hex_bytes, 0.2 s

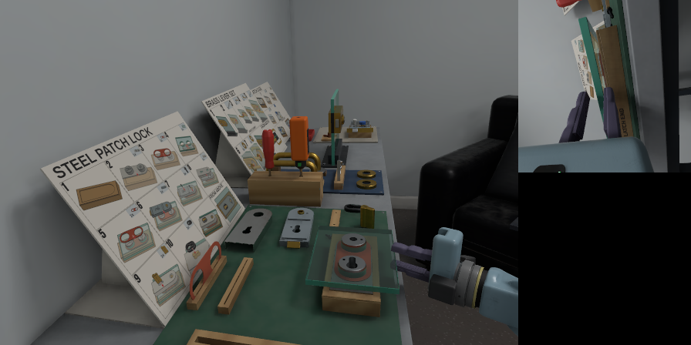R 208 371 525, -77 -1 63, -1 100 0, 23. Base. Camera 403, -3 34 94, 100 8 0

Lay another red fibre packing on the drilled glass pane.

8547DA732800800800AF6800800800
